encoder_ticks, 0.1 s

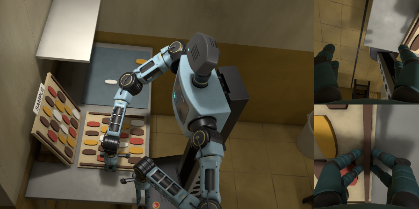R joints 57 -3 -92 62 61 -75 -9, 427 72 30, 0 0 -100, 20 98 0, 17, tips 19 -17 131, 19 17 131, -19 17 131, -19 -16 131. L joints 36 80 -55 137 -110 83 -35, 322 272 171, 0 0 -100, 0 -100 0, 112, tips 19 66 131, 19 -66 131, -19 -66 131, -19 66 131. Torso joints 799. Base. Camera 524 830 1628, -20 -55 -81, -97 20 11
2702,2013,1005,2753,2736,1190,1947,17,19,-17,131,19,17,131,-19,17,131,-19,-16,131,2452,2957,1421,3602,797,2992,1652,112,19,66,131,19,-66,131,-19,-66,131,-19,66,131,799,0,0,2048

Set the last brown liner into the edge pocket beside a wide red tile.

2723,2035,1011,2810,2747,1162,1972,44,19,-34,131,19,34,131,-19,34,131,-19,-35,132,2452,2956,1421,3602,796,2992,1652,112,19,66,131,19,-66,131,-19,-66,131,-19,66,131,799,0,0,2048
